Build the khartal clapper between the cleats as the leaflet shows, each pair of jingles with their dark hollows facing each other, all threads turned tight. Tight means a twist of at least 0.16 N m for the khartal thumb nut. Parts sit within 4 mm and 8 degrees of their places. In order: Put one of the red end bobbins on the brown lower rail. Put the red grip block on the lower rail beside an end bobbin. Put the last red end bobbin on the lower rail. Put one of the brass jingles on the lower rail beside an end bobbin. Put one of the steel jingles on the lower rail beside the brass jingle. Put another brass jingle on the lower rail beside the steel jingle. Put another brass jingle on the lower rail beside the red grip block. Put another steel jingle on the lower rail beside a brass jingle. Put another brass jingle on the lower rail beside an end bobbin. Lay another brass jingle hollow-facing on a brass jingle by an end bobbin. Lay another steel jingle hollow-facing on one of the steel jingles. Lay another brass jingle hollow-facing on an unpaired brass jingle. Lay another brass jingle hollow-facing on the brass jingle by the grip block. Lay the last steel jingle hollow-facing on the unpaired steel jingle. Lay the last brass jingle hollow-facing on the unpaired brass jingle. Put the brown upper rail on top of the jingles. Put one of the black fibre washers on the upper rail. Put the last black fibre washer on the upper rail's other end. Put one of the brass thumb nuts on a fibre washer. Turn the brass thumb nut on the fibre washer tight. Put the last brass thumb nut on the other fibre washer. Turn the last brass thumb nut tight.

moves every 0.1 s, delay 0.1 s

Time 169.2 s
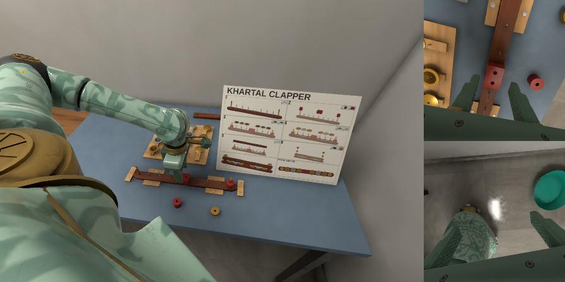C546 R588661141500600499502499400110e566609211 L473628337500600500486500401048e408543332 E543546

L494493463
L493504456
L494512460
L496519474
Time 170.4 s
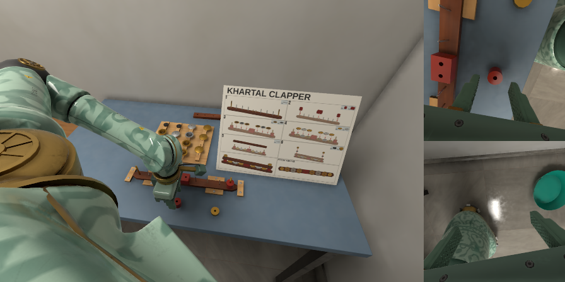C546 R588661141500600499502499400110e566609211 L471636318500600500486500401048e409546333 E543546

L501519498
L501517499
L500510500
hold
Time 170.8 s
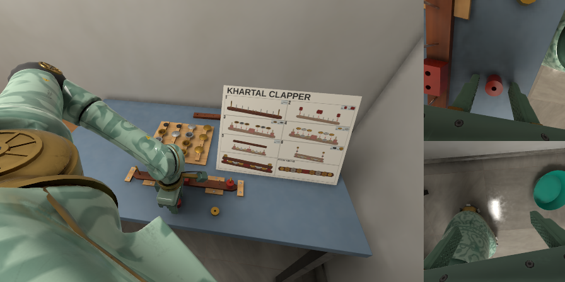C546 R588661141500600499502499400110e566609211 L471643317500600500486500401048e413549335 E543546

hold
hold
L500499500500500500460
L500500500500500500460
L500500500501500500470
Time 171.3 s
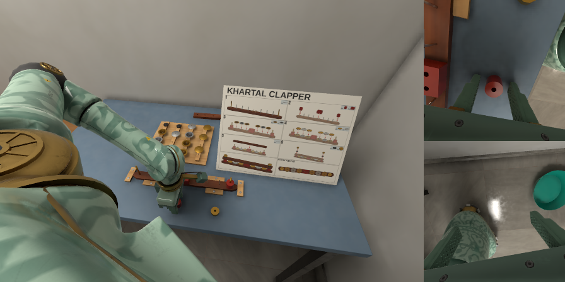C546 R588661141500600499502499400110e566609211 L471643317500600500486500401024e413549335 E543546

hold
hold
hold
L500488500
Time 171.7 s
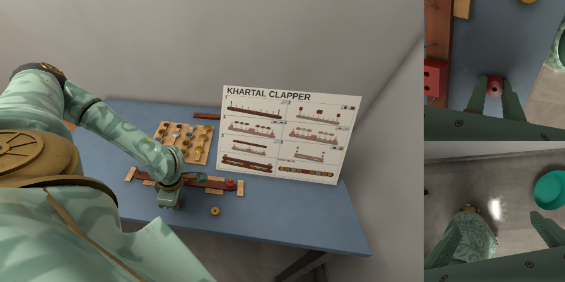C546 R588661141500600499502499400110e566609211 L471643317500600501486501401023e413549335 E543546

L500476500
L500468499
L497466501
L488471508
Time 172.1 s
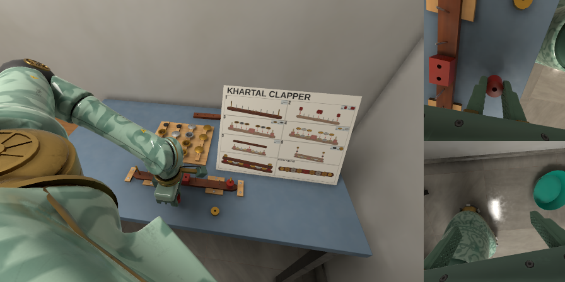C546 R588661141500600499502499400110e566609211 L471633317500600501486501401023e407545331 E543546

L476478516
L467486523
L462492527e467493463
L460494529e473497463
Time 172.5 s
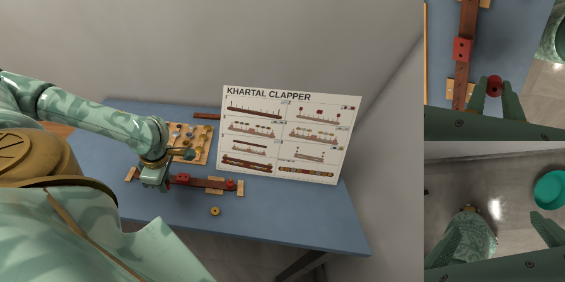C546 R588661141500600499502499400110e566609211 L460624325501600500486501401023e392540317 E543546

L460494528e478497466
L460494528500500501500e483499471
L461495528
L468496524
